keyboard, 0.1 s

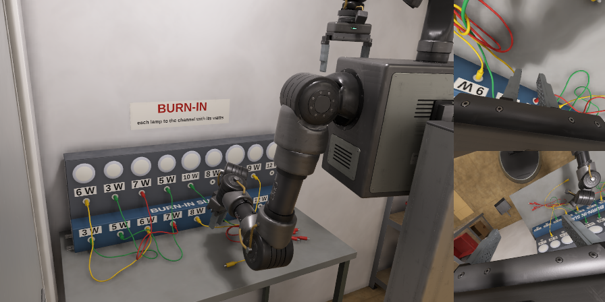R 332 78 1016, 0 100 0, -97 0 -23, 110. L -6 625 1073, -25 95 20, -65 -1 -76, 28. Base. Camera 712, 2 32 95, 100 -5 0

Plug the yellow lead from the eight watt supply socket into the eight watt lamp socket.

L> d16 r1 s20 i1 q7 j1
